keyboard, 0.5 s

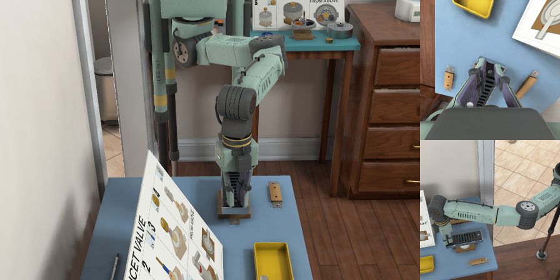R 50 764 1040, 0 100 0, -94 0 -35, 16. Base. Camera 1674, -1 51 86, 100 1 0

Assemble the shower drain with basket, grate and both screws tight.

> d4 w6 q62
